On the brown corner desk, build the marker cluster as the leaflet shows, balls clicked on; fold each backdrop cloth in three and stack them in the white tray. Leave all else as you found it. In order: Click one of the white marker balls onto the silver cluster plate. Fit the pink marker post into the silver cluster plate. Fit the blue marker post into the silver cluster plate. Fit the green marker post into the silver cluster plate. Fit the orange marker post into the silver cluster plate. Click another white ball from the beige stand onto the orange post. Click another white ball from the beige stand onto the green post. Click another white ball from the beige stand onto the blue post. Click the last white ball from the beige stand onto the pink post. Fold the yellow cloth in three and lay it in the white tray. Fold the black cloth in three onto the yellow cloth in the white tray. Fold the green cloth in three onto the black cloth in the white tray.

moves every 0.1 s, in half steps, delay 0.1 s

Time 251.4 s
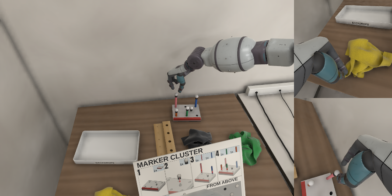C541 R531687482503600497429504570014t521534653i523583655m508555592e631591397 L437719319538592511558486420000t514448652i527444652m506435657e394584220

L498448511
L497448510500502500500
L496448511502504501500
L496446511502506504500
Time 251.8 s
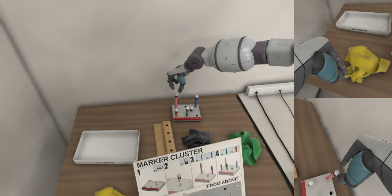C541 R531687482503600497429504570014t521534653i523583655m508555592e631591397 L437710321538592511558486420000t513449652i527445652m506435657e396579215

L496446511501506505500
L494448510e511480474
L493448512501504503500
L493448512502506504500
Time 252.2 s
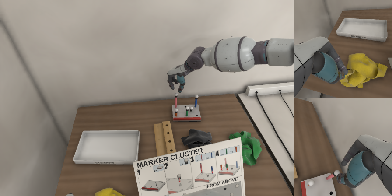C541 R531687482503600497429504570014t521534653i523583655m508555592e631591397 L435698323535593511555489418000t513449652i527445652m506435657e398574210

L494448510502506504500
L496448511502506504500
L494448510501506505500
L494448510501506505500
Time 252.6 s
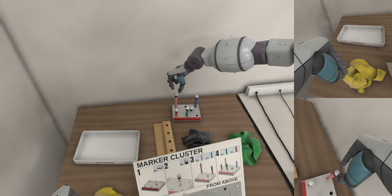C541 R531687482503600497429504570014t521534653i523583655m508555592e631591397 L434687326533594511552492415000t513449652i527445652m506435657e400569206

L493448512502506504500
L494450510501504503500
L495458509501504503500
L497470505
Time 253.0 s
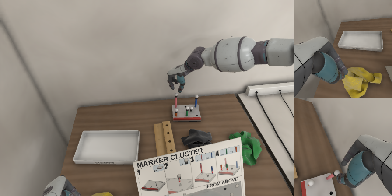C541 R531687482503600497429504570014t521534653i523583655m508555592e631591397 L433678327531595511549494413000t513449652i527445652m506435657e402564204

L498484503
hold
hold
hold
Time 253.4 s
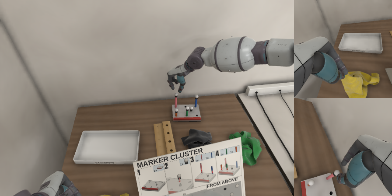C541 R531687482503600497429504570014t521534653i523583655m508555592e631591397 L432672328530595510548495413000t513449652i527445652m506435657e402561203

hold
hold
R499492497499500502500 L500488504502502501500
R498484492497502505500e509490501 L499474509
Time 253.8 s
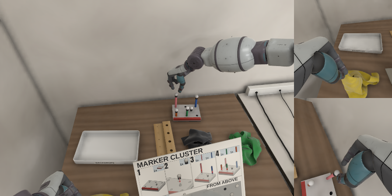C541 R531687482503600497429504570014t521534653i523583655m508555592e631591397 L432672328530595510548495413000t513449652i527445652m506435657e402561203

R496474486495502509500e517486498 L497456512503502502500
R496470484492502509500 L495444516503502502500
R497466482491504511500 L496436519503502502500e511482485
R495466481490504513500 L498438520503502502500
